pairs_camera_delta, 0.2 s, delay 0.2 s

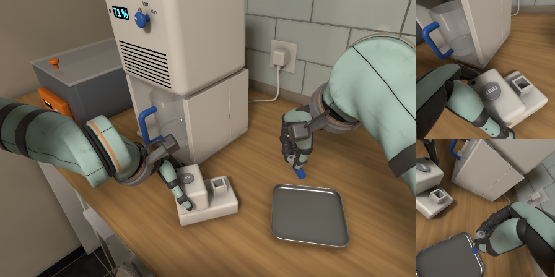R 138 33 463, 4 83 56, -25 -54 81, 7, tips 13 28 105, 18 48 106, 4 47 105. L -42 90 525, 58 69 42, 15 42 -89, 81, tips 14 14 101, 19 -88 105, 4 -82 106. Camera 425, -7 -82 -57

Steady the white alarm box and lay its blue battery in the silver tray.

R: position x=+35 y=+41 z=+13 rotation rx=+3.2 ry=+5.2 rz=-9.4 grip=-7 thumb thumb_x=+2 thumb_y=+13 thumb_z=-4 index index_x=-1 index_y=-8 index_z=-3 middle middle_x=+1 middle_y=-4 middle_z=-2 | L: position x=+1 y=+3 z=+2 rotation rx=+0.5 ry=+0.0 rz=+0.1 grip=-9 thumb thumb_x=-4 thumb_y=-9 thumb_z=+2 index index_x=-1 index_y=+11 index_z=+3 middle middle_x=+0 middle_y=+8 middle_z=+0
